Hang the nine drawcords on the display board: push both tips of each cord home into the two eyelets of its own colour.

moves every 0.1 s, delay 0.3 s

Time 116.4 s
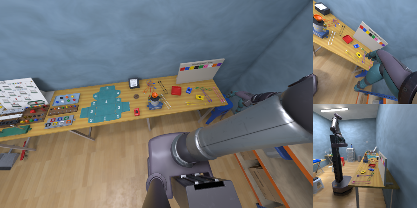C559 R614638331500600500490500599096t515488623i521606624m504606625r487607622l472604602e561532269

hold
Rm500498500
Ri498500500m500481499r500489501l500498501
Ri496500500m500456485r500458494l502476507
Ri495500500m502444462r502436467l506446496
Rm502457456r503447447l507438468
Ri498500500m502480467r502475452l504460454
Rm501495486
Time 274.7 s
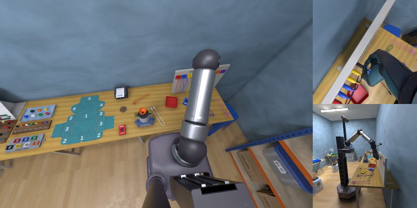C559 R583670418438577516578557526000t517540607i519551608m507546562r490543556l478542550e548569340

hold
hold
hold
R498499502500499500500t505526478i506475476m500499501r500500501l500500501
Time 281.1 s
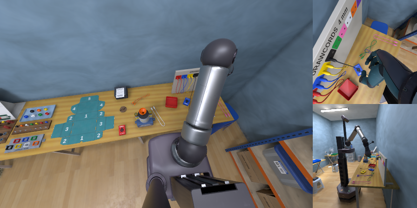C559 R593662392441578523581557513010t518529606i517565608m506543574r490540566l479539560e548553327

hold
hold
hold
hold
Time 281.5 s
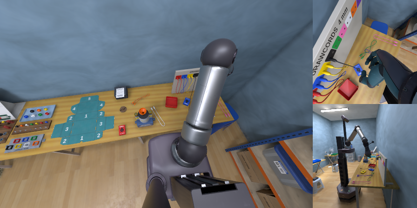C559 R593662392441578523581557513010t518529606i517565608m506543574r490540566l479539560e548553327

hold
hold
hold
hold
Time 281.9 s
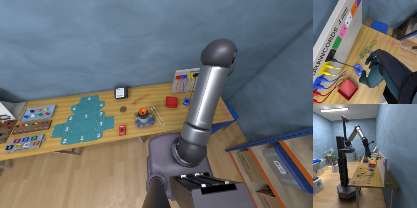C559 R593662392441578523581557513010t518529606i517565608m506543574r490540566l479539560e548553327

hold
hold
hold
hold
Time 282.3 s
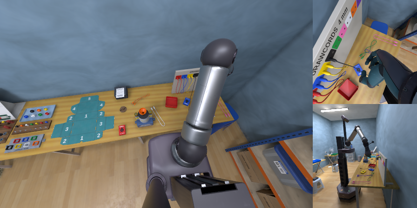C559 R593662392441578523581557513010t518529606i517565608m506543574r490540566l479539560e548553327

hold
hold
hold
hold
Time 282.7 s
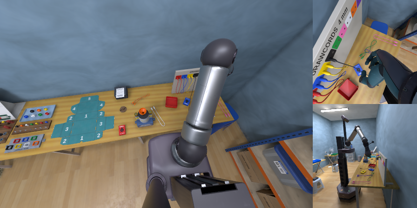C559 R593662392441578523581557513010t518529606i517565608m506543574r490540566l479539560e548553327

hold
hold
hold
hold
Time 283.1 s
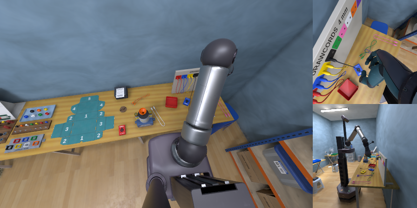C559 R593662392441578523581557513010t518529606i517565608m506543574r490540566l479539560e548553327

hold
hold
hold
hold
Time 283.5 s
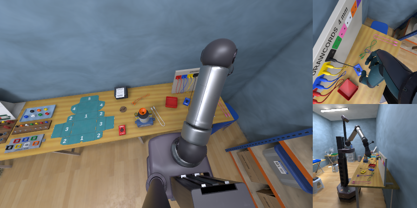C559 R593662392441578523581557513010t518529606i517565608m506543574r490540566l479539560e548553327

hold
hold
hold
hold
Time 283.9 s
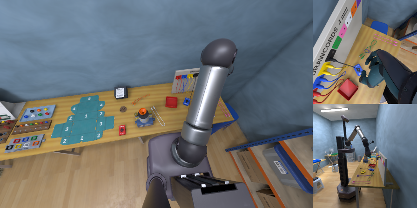C559 R593662392441578523581557513010t518529606i517565608m506543574r490540566l479539560e548553327

hold
B501498500
B503488500
B507473500
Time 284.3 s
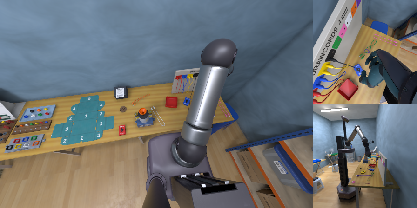C559 R593662392441578523581557513010t518529606i517565608m506543574r490540566l479539560e548553327

B511458500
B514447500
B516441500
B516440501
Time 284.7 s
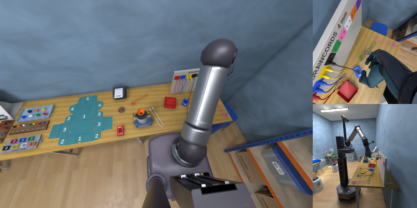C559 R594662393441578523581557513010t518529606i517565608m506543574r490540566l479539560e550553328

B515444501
B513453500
B510465500
B505480500
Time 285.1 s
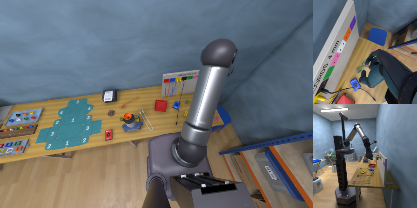C559 R593662392441577523581557513010t518529606i517565608m506543574r490540566l479539560e547553327

hold
R498498498
hold
hold
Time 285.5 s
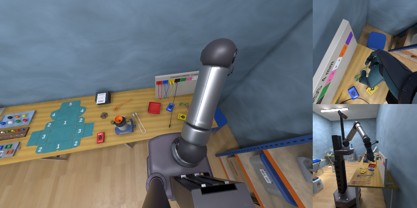C559 R592662392441577523581558513010t518529606i517565608m506543574r490540566l479539560e547553326

hold
hold
hold
hold
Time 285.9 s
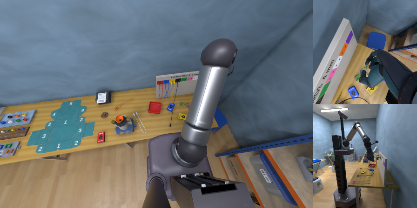C559 R593662392441578523581557513010t518529606i517565608m506543574r490540566l479539560e548553327

hold
hold
hold
hold
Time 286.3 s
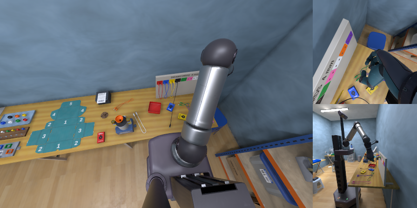C559 R593662392441578523581557513010t518529606i517565608m506543574r490540566l479539560e548553327

hold
hold
hold
hold
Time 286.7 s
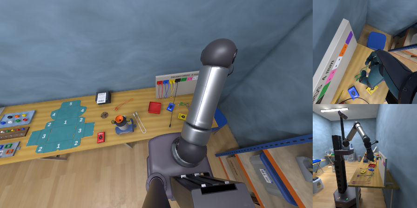C559 R593662392441578523581557513010t518529606i517565608m506543574r490540566l479539560e548553327

hold
hold
hold
hold
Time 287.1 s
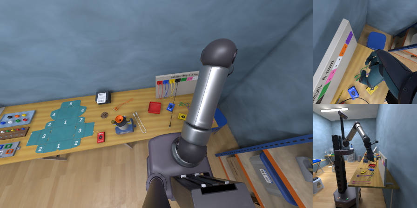C559 R593662392441578523581557513010t518529606i517565608m506543574r490540566l479539560e548553327

hold
hold
hold
hold
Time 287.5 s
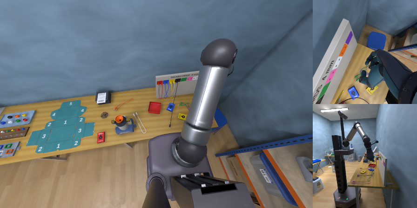C559 R593662392441578523581557513010t518529606i517565608m506543574r490540566l479539560e548553327

hold
hold
hold
hold
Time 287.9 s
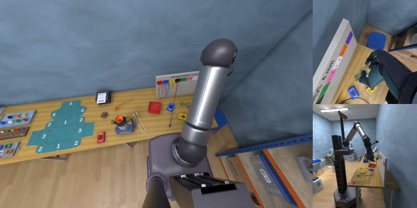C559 R593662392441578523581557513010t518529606i517565608m506543574r490540566l479539560e548553327

hold
hold
hold
hold
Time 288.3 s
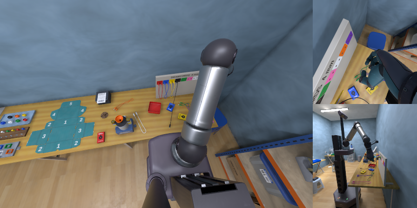C559 R593662392441578523581557513010t518529606i517565608m506543574r490540566l479539560e548553327

hold
R499500498500499500500
R492503493501492498500
R484508486501484496500
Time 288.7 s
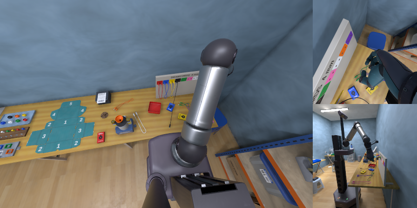C559 R593662392441578523581557513010t518529606i517565608m506543574r490540566l479539560e548553327

R475513478502474494500
R469516472503466493500
R466518469504461492500
R464519468505459492500
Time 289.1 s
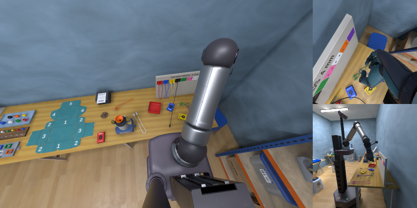C559 R590664389441579516580555525010t518529606i517565608m506543574r490540566l479539560e549552325

R463519468506458492500
R463519468507458493500
R462519468508458494500
R463519468509458495500
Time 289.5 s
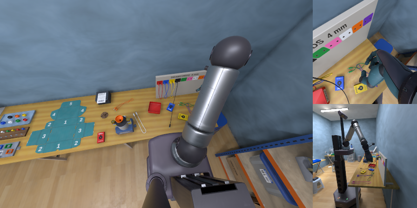C559 R579670379446584495566546559010t518529606i517565608m506543574r490540566l479539560e554548319

R462519468509458496500
R463519468510458497500
R462519469510458498500
R462519469510458500500
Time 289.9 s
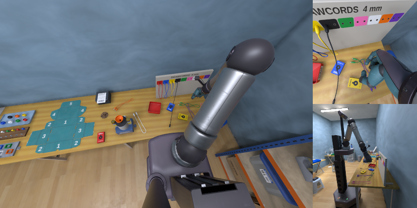C559 R567677369457588480535537586010t518529606i517565608m506543574r490540566l479539560e565547312

R462519469510458501500
R462520468510458502500
R462520468510458503500
R462522468509458504500
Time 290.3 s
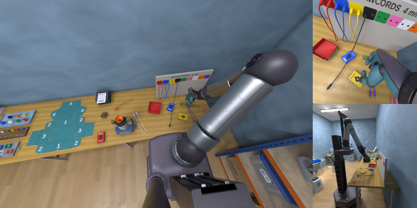C559 R556683359470591472492527596010t518529606i517565608m506543574r490540566l479539560e579552306

R463524470509458505500
R465528471508458506500e521537517
R467532473508458507500e516541524
R470536475507459507500e511544530
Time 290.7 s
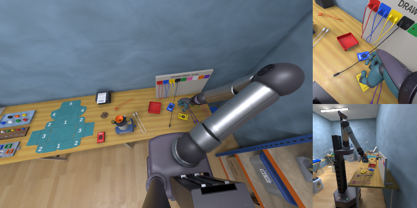C559 R543692348481593470444515582010t518529606i517565608m506543574r490540566l479539560e590561306

R475540480506460508500
R481542484504464507500
R488540489503474506500
R493534493501485503500
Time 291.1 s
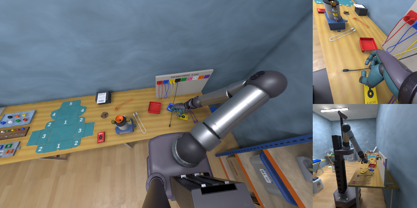C559 R535702341487594470416505554010t518529606i517565608m506543574r490540566l479539560e594575314

R497522496
hold
hold
hold
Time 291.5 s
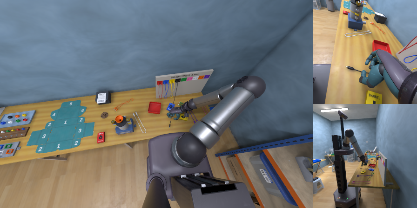C559 R532713338489594469406500534010t518529606i517565608m506543574r490540566l479539560e595587321

hold
R495510490500498500500t500502500i500499500
R491521482500496500500t500504499i500496499r500500499l500500499
R490531479500495500500t500503500i500497500r500499500
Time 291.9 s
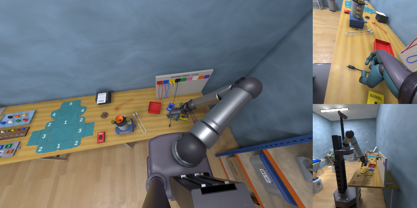C559 R532714338489595469406500533010t518529606i517565608m506543574r490540566l479539560e595588322

R492534483501495500500t500505498i501495498m500500499r500500499
R495530489t500500501i500499501m500500501r500500501
R497523493t501503498i501495498m500500499r500501499
R499514497t500498501i500501501m500500501r500500501l500500501
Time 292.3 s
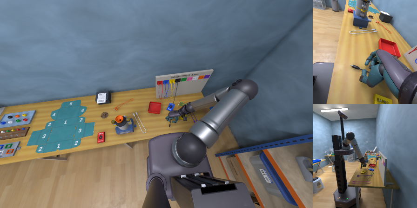C559 R529723333491595469404500529004t518534605i518561607m506543573r490540566l479539559e596596324

hold
hold
Rt499502502i500497502
hold
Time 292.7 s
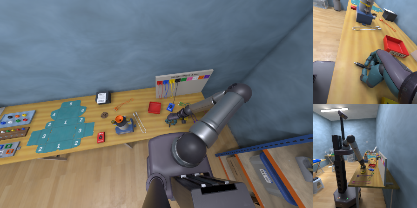C559 R529728332491595469404500528002t518534605i519560606m506543574r490540566l478539560e596602325

Rt499503501
Ri500496501
Rt499503500i500495500
hold
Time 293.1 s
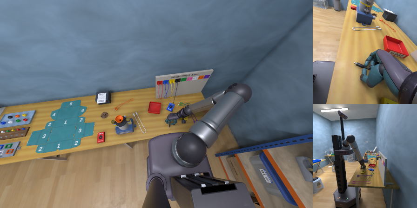C559 R529727332491595469404500528000t518536606i519558608m506543574r490540566l478539560e596601325

Ri500496501
Rt500501499i501498499r500500499l500500499
Rt501507496i502493496m500500498r500500497l501501498
Rt501513493i502487492m500500497l501500497
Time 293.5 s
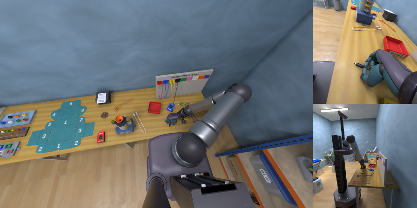C559 R529727332491595469404500528000t518537606i519554607m506543574r490540566l478539560e596601325

Rt501514492i502487492r500500497l501501497
Rm500500497r500500497
Rm500500497r500500497l501500497
Rt501513493m500500497r500500497l500500498
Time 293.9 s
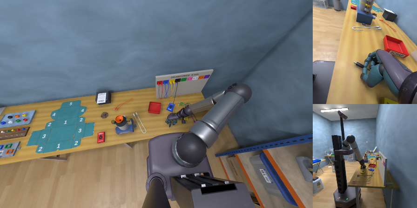C559 R529728332491595469404500528000t519538605i520552606m506543571r490540564l479539557e596602325

Rm500500497r500500497l500500498
Rm500500497r500501497l500500498
R500501499t502516491i503485491m500500497l500501498
R500496499t503525482i505478482m500500497
